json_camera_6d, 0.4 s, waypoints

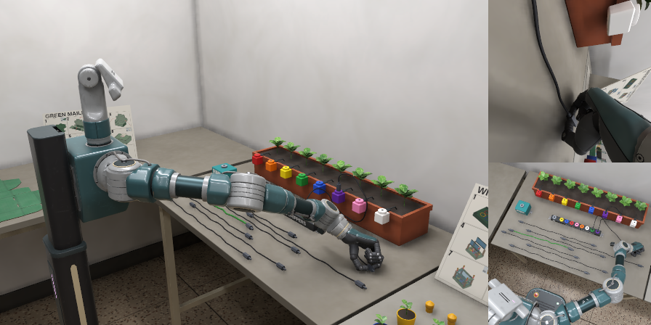R 383 329 1455, 20 92 -34, 97 -13 22, 1, tips 17 35 105, 18 59 106, 6 44 71, -10 40 63, -21 39 57. Base. Camera 836, -4 -93 -35
{"arm": {"position": [0.383, 0.329, 1.455], "rotation": [-0.156, 0.372, 0.915, 0.967, -0.131, 0.218], "gripper": 0.001, "thumb": [0.017, 0.035, 0.105], "index": [0.018, 0.059, 0.106], "middle": [0.006, 0.044, 0.071], "ring": [-0.010, 0.040, 0.063], "little": [-0.021, 0.039, 0.057]}, "base": [0.000, 0.000, 0.000]}

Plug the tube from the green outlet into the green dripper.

{"arm": {"position": [0.382, 0.308, 1.446], "rotation": [-0.164, 0.375, 0.913, 0.965, -0.131, 0.227], "gripper": 0.000, "thumb": [0.020, 0.053, 0.095], "index": [0.023, 0.040, 0.096], "middle": [0.006, 0.044, 0.067], "ring": [-0.010, 0.040, 0.059], "little": [-0.020, 0.040, 0.054]}, "base": [0.000, 0.000, 0.000]}
